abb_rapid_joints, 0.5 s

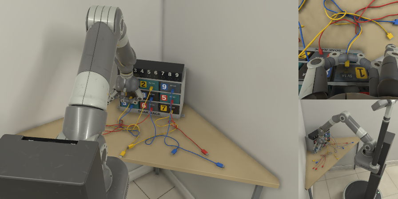R joints 2 49 3 89 -14 40 -93, 712 2 106, 14 1 -99, 9 100 2, 0, tips 0 -12 158, 30 111 168, 0 7 161, -30 104 171. Torso joints 813. Base. Camera -419 -239 955, 80 10 -59, 12 -99 -1
MoveAbsJ [1.9,49.0,2.9,88.5,-13.6,40.0,-92.9], vmax, fine, tool0;
g_MoveTo 0.0;
Set_thumb [0.0,-11.6,158.2];
Set_index [30.3,111.2,168.1];
Set_middle [0.0,7.0,160.7];
Set_ring [-30.3,103.9,171.2];
Set_torso [813.5];
Set_base [0.0,0.0,0.0];

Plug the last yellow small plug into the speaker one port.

MoveAbsJ [2.1,49.5,3.2,87.2,-14.2,40.5,-93.9], vmax, fine, tool0;
Set_thumb [0.0,7.5,145.3];
Set_index [30.3,111.1,167.5];
Set_middle [0.0,-21.0,139.1];
Set_ring [-30.3,100.5,173.1];
